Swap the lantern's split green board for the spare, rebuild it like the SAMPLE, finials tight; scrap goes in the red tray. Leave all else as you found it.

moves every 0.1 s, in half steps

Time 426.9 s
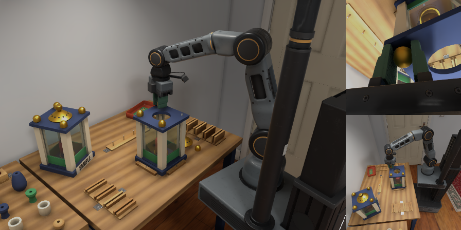C528 R490631514499600500545501411024e562559473

R504500500498622499500
R504500500497622498500
R504500500497622498500
R504500500498624499500
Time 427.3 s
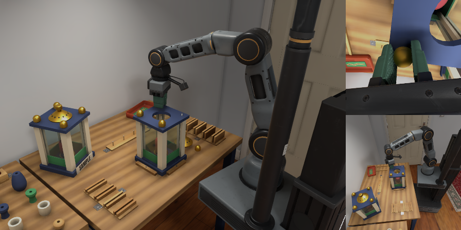C528 R490631514499600500459500409024e562559473

R503500499498624499500
R504500498498622499500
R504500498498622499500
R504500498498622499500
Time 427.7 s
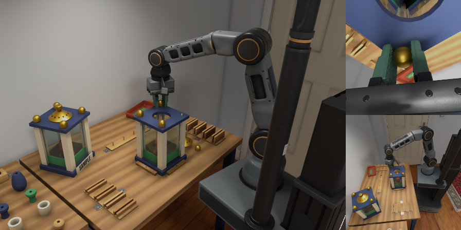C528 R491631514500600501403500475024e562559473

R503500499497624501500
R503500499497624501500
R503500499497624501500
R503500499498622499500
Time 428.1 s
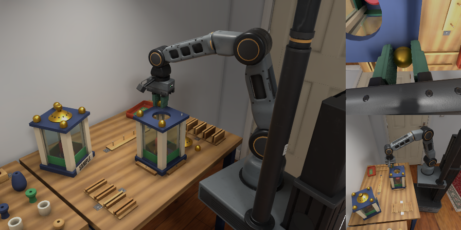C528 R491631514500600500420499560024e562559473

R501500498498622499500
R501500498498624499500
R501500498498622499500
R501500498498620499500
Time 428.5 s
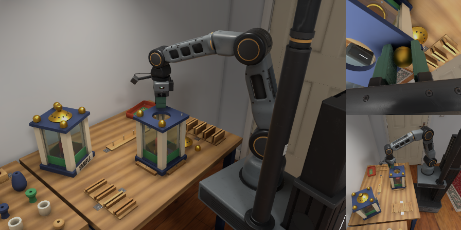C528 R491631514500600501497499600024e562559473

R501500498497594501500
R500500500497548501500
hold
hold
